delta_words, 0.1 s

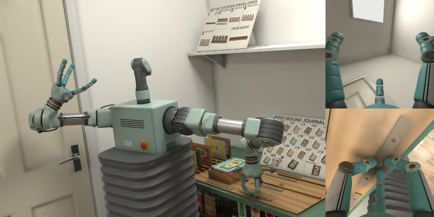R 340 733 1663, 0 100 1, -78 1 -63, 19, tips 0 -16 145, 15 11 145, -14 10 145. L -360 77 1564, 64 -75 16, 77 64 -8, 142, tips 0 82 147, 71 -41 147, -71 -41 147. Base. Camera 756, -2 17 98, 99 11 0

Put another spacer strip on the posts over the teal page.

R up 8 tipaway 0 close 18t500503498i496496497m505495497 L right 0 B500500500
